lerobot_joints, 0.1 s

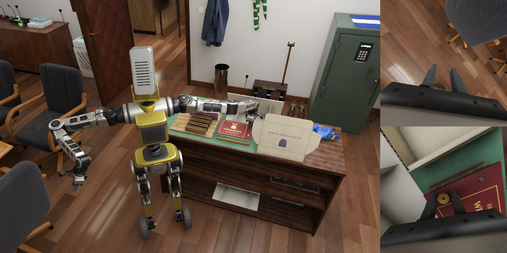R joints 105 111 -126 54 -81 69 -99, 100 -743 877, 0 0 -100, -68 73 0, 33. L joints 107 90 86 121 -61 -96 63, -210 485 971, 5 46 -89, 99 8 9, 33. Torso joints 466. Base. Camera -1320 79 2170, 75 -19 -63, -26 -97 -2
{"right_j1.pos": 105.4, "right_j2.pos": 110.7, "right_j3.pos": -126.3, "right_j4.pos": 54.1, "right_j5.pos": -81.3, "right_j6.pos": 69.0, "right_j7.pos": -99.2, "right_grip.pos": 30, "left_j1.pos": 107.3, "left_j2.pos": 90.0, "left_j3.pos": 86.2, "left_j4.pos": 121.0, "left_j5.pos": -61.2, "left_j6.pos": -95.7, "left_j7.pos": 63.0, "left_grip.pos": 30, "t1.pos": 466.5, "forward.pos": 0.0, "left.pos": 0.0, "turn_left.pos": 0.0}

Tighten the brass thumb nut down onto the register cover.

{"right_j1.pos": 106.6, "right_j2.pos": 110.9, "right_j3.pos": -126.7, "right_j4.pos": 54.1, "right_j5.pos": -82.1, "right_j6.pos": 69.4, "right_j7.pos": -126.2, "right_grip.pos": 30, "left_j1.pos": 107.4, "left_j2.pos": 90.0, "left_j3.pos": 86.3, "left_j4.pos": 121.0, "left_j5.pos": -61.1, "left_j6.pos": -95.6, "left_j7.pos": 62.9, "left_grip.pos": 30, "t1.pos": 467.2, "forward.pos": -0.1, "left.pos": 0.0, "turn_left.pos": 0.0}
